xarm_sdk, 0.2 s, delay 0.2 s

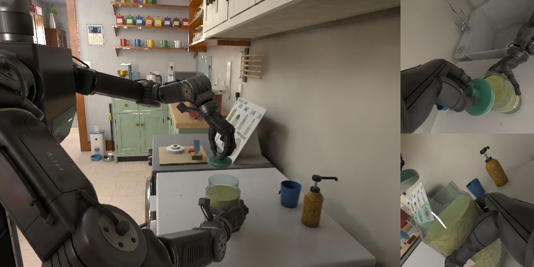R 532 -32 927, -2 98 -17, 100 2 0, 81, tips 13 -16 101, 18 92 103, 3 91 105, -10 90 103, -24 85 87. L 525 9 1070, 0 1 -100, -68 73 1, 13, tips 12 -26 104, 20 -52 105, 4 -53 105, -9 -35 47, -18 -35 43. Base. Camera 314 -678 1324, 21 94 -26, 98 -21 2
right.set_servo_cartesian([531.8, -32.4, 927.0, 179.6, -80.0, 91.3])
right.set_gripper_position(850)
right.move_thumb(12.8, -15.6, 100.6)
right.move_index(17.8, 91.7, 102.9)
right.move_middle(3.2, 90.7, 104.9)
right.move_ring(-10.3, 89.7, 102.6)
right.move_little(-23.5, 85.1, 87.2)
left.set_servo_cartesian([524.8, 8.5, 1069.6, 179.6, 0.0, -136.9])
left.set_gripper_position(142)
left.move_thumb(12.3, -26.2, 104.3)
left.move_index(20.2, -51.9, 105.4)
left.move_middle(4.3, -52.6, 104.9)
left.move_ring(-8.8, -35.2, 46.8)
left.move_little(-18.4, -35.4, 42.5)
base.move(0.0, 0.0, 0.0)

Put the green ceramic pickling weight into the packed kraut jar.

right.set_servo_cartesian([532.1, -32.8, 926.8, 180.4, -79.9, 90.6])
right.set_gripper_position(844)
right.move_thumb(10.8, -7.6, 102.7)
right.move_index(16.8, 83.7, 105.9)
right.move_middle(3.2, 83.9, 105.8)
right.move_ring(-10.3, 83.7, 103.6)
right.move_little(-23.6, 84.9, 87.3)
left.set_servo_cartesian([529.6, -25.8, 1044.3, 180.0, 0.0, -147.1])
left.set_gripper_position(6)
left.move_thumb(14.6, -44.6, 97.9)
left.move_index(18.2, -42.0, 101.7)
left.move_middle(4.3, -43.9, 101.1)
left.move_ring(-8.5, -34.9, 47.1)
left.move_little(-18.1, -35.4, 42.4)
base.move(0.0, 0.1, 0.0)
